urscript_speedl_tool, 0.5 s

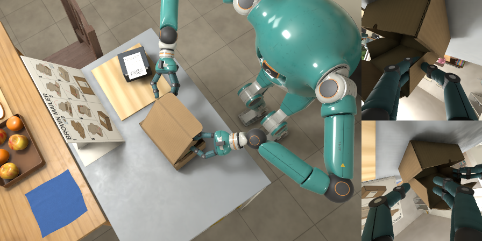R -162 1132 548, -11 42 -90, 90 -34 -27, 47, tips 0 -33 146, 12 31 147, -12 31 147. L -48 1130 331, -94 34 0, 11 31 -94, 0, tips 0 6 143, 12 -9 147, -12 -10 146. Base. Camera 2018, -8 93 36, 100 8 0

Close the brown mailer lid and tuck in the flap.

speedl(in_tool([-0.035, -0.033, -0.043, -0.08, 0.31, -0.21]), a=5) # right
rq_move(161) # right
set_thumb([0.000, 0.002, 0.000]) # right
set_index([0.000, -0.003, 0.000]) # right
set_middle([0.000, -0.003, 0.000]) # right
speedl(in_tool([0.000, 0.000, 0.000, 0.00, 0.00, 0.00]), a=5) # left
rq_move(255) # left
set_thumb([0.000, 0.000, 0.002]) # left
set_index([0.000, 0.002, -0.002]) # left
set_middle([0.000, 0.000, 0.000]) # left
set_base([0.000, 0.000, 0.000])
